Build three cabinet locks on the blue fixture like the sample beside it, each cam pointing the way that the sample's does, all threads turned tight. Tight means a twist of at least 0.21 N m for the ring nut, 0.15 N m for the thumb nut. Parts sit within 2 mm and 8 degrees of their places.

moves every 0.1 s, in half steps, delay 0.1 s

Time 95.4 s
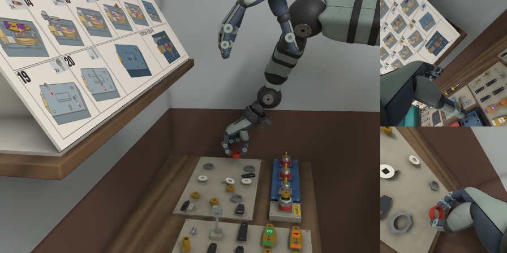C520 R531617509500600500403500524025t513521604i520558605m505558605r491534551e568517467 L527523389500600500600500492081t513510603i518411604m503411605r489410602e603460339

R546468413r500501498
R546478410t501511497
R547484408t501512497i499493498m499494498r500501498
R549488410t501509498i499495499m500496499
R549492410r500501499e498482435
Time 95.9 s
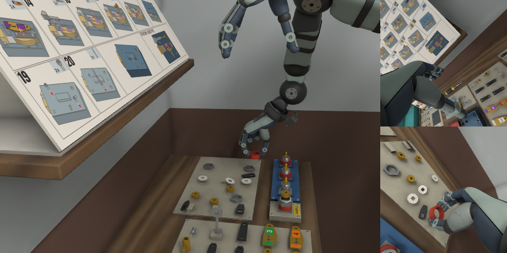C520 R542610487499600500403499524025t513521604i521558605m505558605r491535548e568504452 L527523389500600500600500492081t513510603i518411604m503411605r489410602e603459339

R549496410r500501499e498492429
R549502410e499496431
R543510418e502496453
R527524448e496508482
R511532480499498499500e490520504
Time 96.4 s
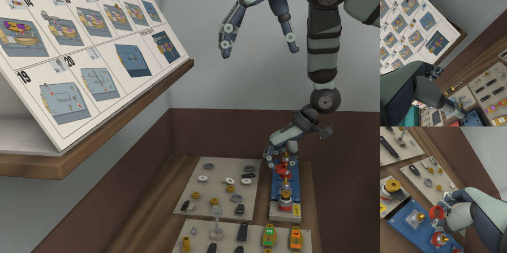C520 R555610463499600500403499524025t513521604i520559606m506558605r491536547e568501435 L527523389500600500600500492081t513510603i518411604m503411605r489410602e603460339

R503522497e493516510
R501508501e497504506
hold
R503498497
hold
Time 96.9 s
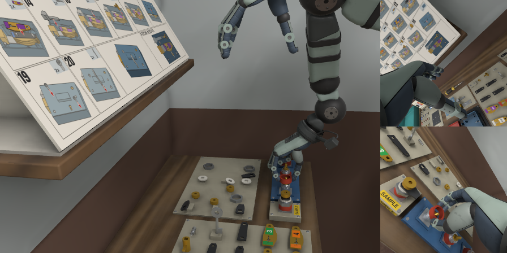C520 R556615461500600500403500523025t513521604i520559606m506558605r491536547e566504437 L527523389500600500600500492081t513510603i518411604m503411605r489410602e602459339

hold
R501500501501500501500
R503502503501500504500
R504504501501500504500
R504506501
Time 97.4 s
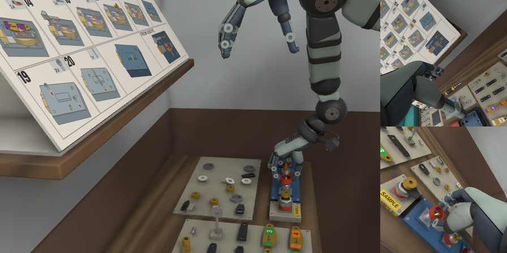C520 R556615461499600500403499523025t513521604i520559606m506558605r491536547e566505437 L527523389500600500600500492081t513510603i518411604m503411605r489410602e602459339

R503510500
R501510499
R501510499
R501510499
R503510500
